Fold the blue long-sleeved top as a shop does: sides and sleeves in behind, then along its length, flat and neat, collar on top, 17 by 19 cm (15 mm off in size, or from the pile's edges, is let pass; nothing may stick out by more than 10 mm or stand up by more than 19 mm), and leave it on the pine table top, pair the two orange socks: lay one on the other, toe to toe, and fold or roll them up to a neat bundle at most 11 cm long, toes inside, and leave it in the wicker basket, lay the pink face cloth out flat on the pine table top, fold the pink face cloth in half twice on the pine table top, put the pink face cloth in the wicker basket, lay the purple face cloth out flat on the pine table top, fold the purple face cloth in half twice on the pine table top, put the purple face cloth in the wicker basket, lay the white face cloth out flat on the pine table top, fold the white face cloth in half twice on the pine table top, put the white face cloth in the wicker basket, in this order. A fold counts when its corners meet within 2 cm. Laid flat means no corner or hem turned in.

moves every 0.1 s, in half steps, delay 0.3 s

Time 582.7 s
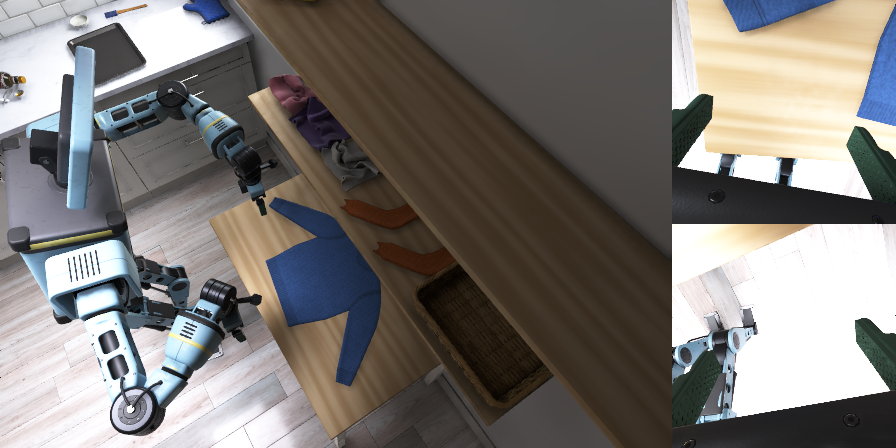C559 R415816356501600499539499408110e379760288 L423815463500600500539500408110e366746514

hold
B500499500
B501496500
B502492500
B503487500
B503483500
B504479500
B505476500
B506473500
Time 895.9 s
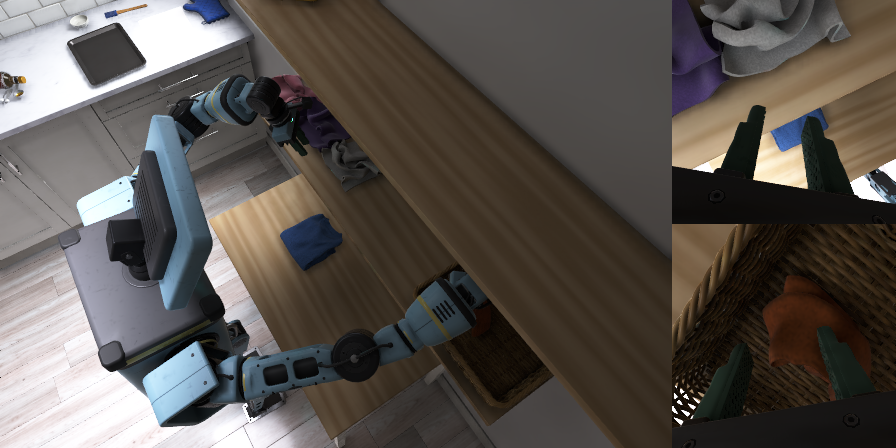C559 R569754352503597522599500484054e501726310 L470744461542590495489500401031e384736485

R497522510502504499497
R500526507503506500500e503512480
R499524506
R500522503
R500522503
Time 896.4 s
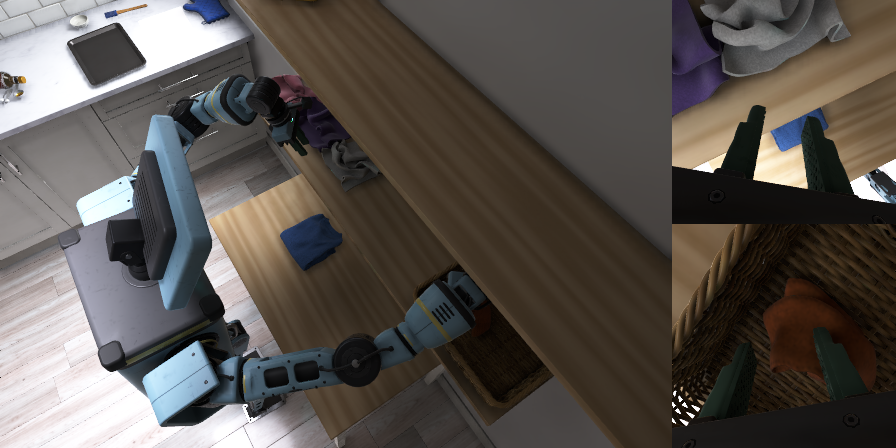C559 R569757353504597523598500482048e502728307 L470744461542590495489500401031e384736485

R500522500
R500522500
R500522500
R498518501
R498514501
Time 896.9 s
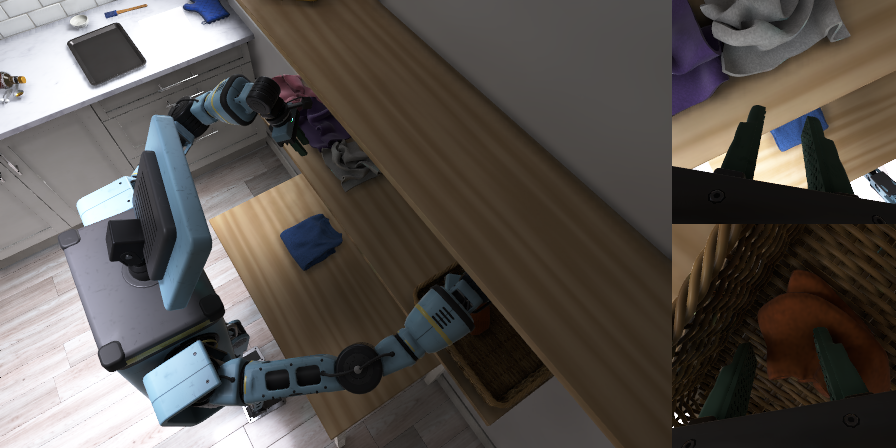C559 R569763354504597523598500481048e502731304 L470744461542590495489500401031e384736485

hold
hold
hold
R503512500499502498491
R506510498499504491482
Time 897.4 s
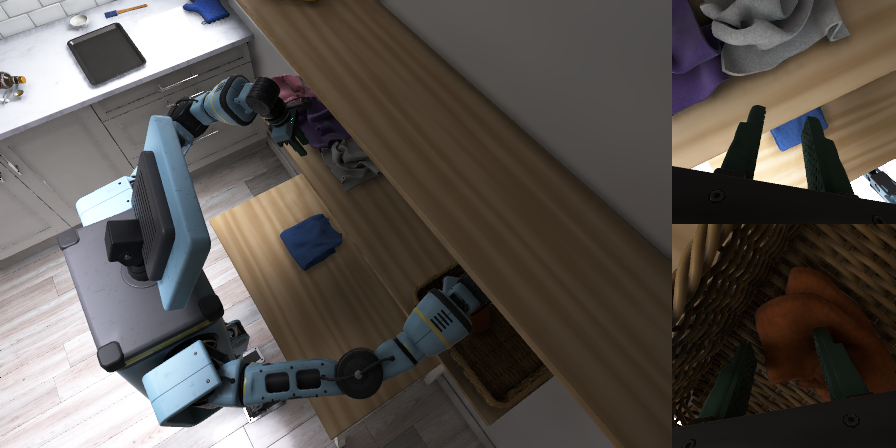C559 R569766354506597524598499481048e503733302 L469744461542590495489500401031e384736485

R506508498497504490500
R506508498499502491493
R506506498499502496500
R506506498498500501492
R506506498498500501500
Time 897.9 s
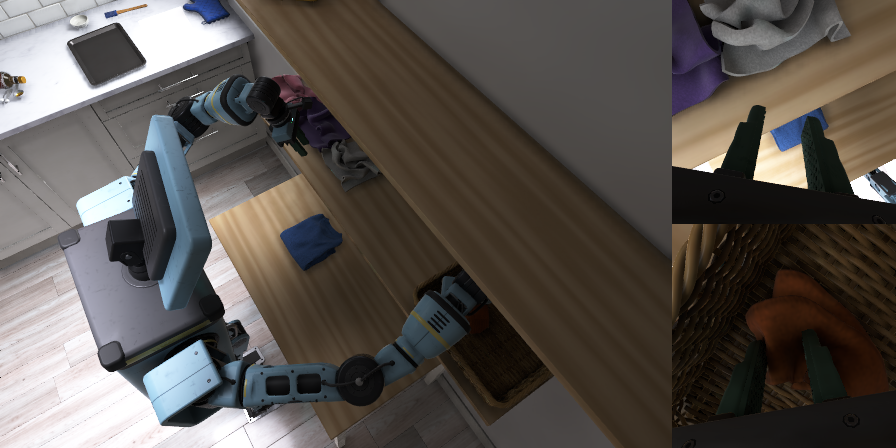C559 R570766354513597522597492479030e503734299 L470744461542590495489500401031e384736485

R504506499498500501493
R506506498
R506506498
R506506498501500502495
R506506498
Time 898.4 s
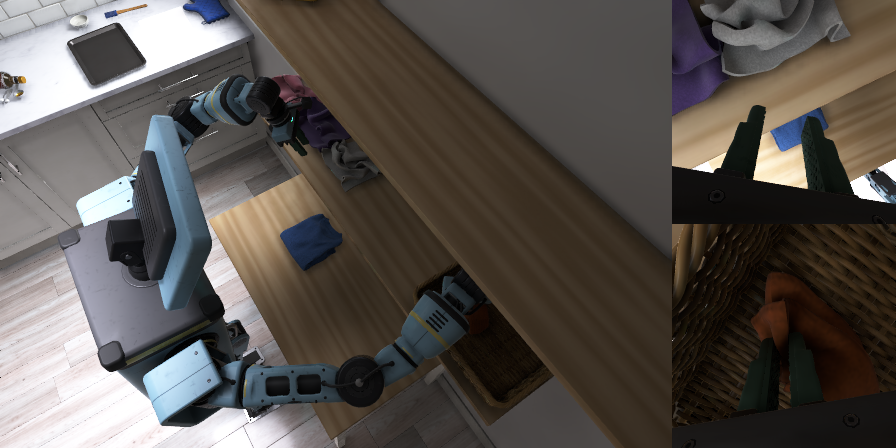C559 R571765354515596521597489478009e503733299 L470744461542590495489500401031e384736485

R506506498
hold
hold
hold
R503494498501504504500
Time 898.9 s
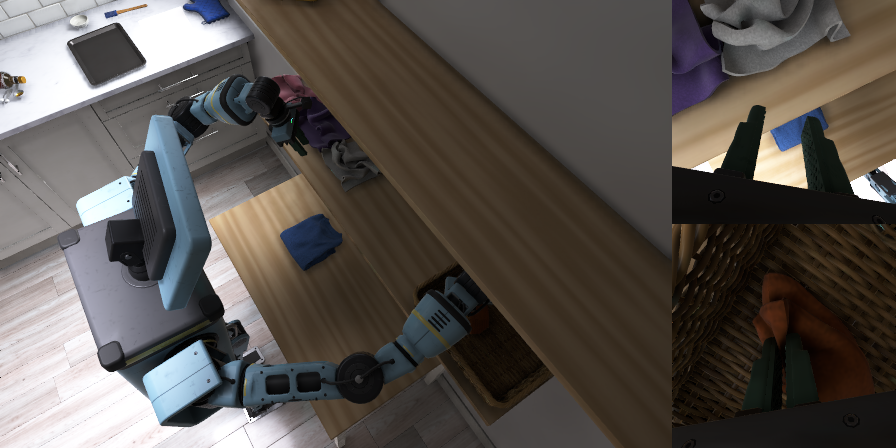C559 R572765353515596522597490478006e503733300 L469744461542590495489500401031e384736485

R506480498501506509500
R506472498504508509500
R503468498504508509500
R504470495505514506500
R504470495504520502500
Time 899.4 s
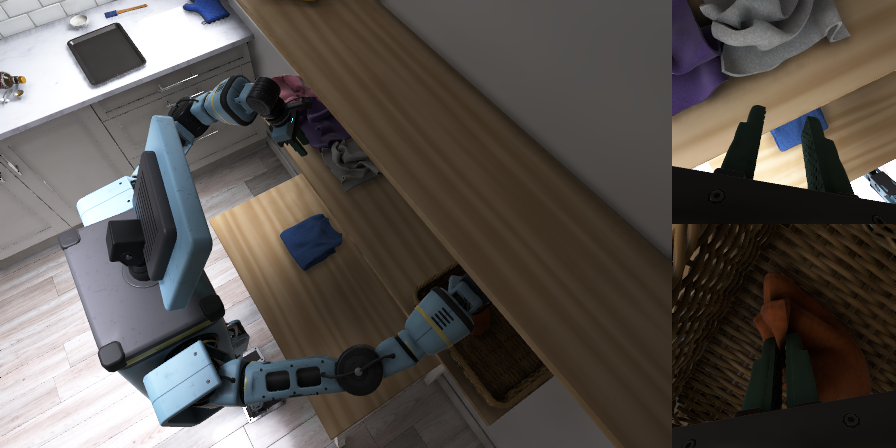C559 R573763353511597523597495475006e502731304 L470744460542590495489500401031e384736485

R505472494504524499500
R507470492506528498500
R506468491509528499500
R503472490507526500500
R501484494504516499500
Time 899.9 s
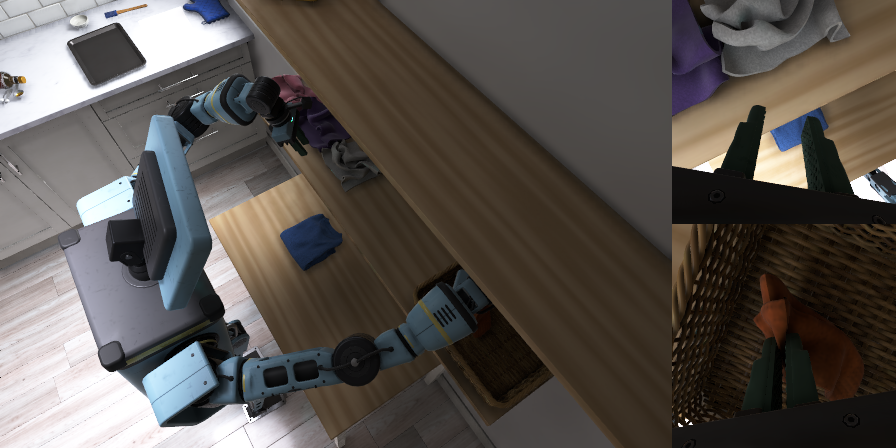C559 R574755352512596525592499461005e501726308 L470744461542590495489500401031e384735485

R499494498502506499500
R500500500
hold
hold
hold
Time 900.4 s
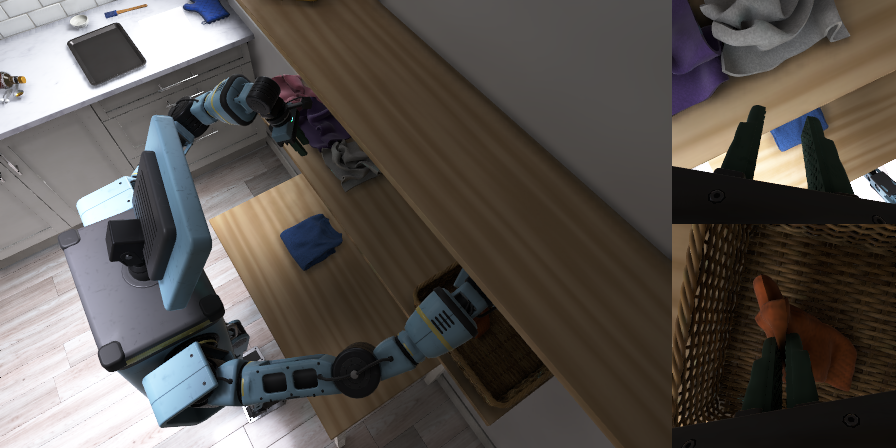C559 R575749350518594528584500445005e501725302 L470744461542590495489500401031e384736485

R498488497504510495500
R497474492509520491500e498498447
R496468491512524489500
R494468492512524489500
R497470492512522489500
R498472494513522488500
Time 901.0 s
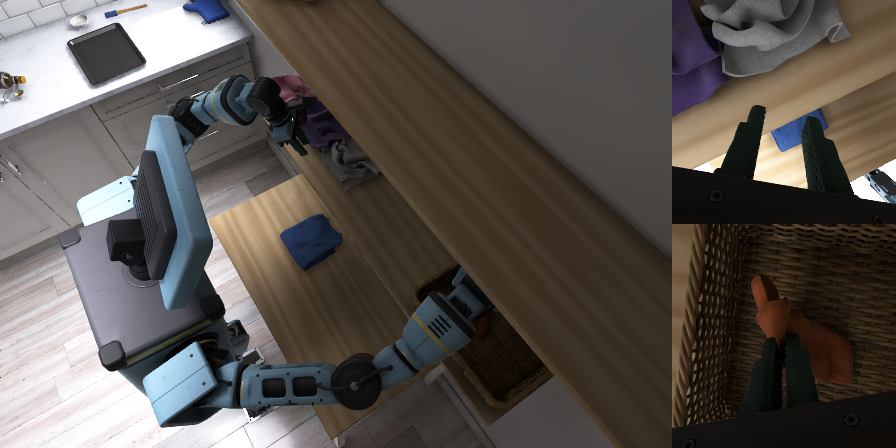C559 R574745349525592529578499437005e501725297 L470744461542590495489500401031e384736485

R498472494513522488500
R498472494513522488500
R498472494512522486500
R499476496511520487500
R500486497507512492500
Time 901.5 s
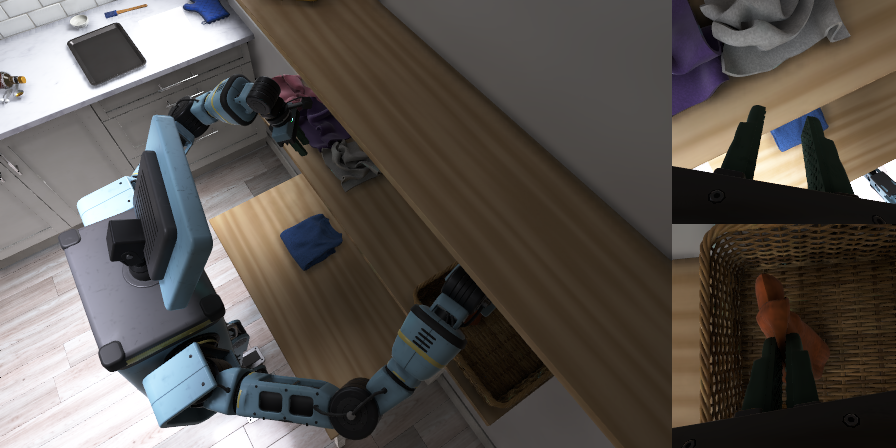C559 R574737347542585533562499422005e500726284 L470744461542590495489500401031e384736485

hold
hold
R500500500
hold
hold
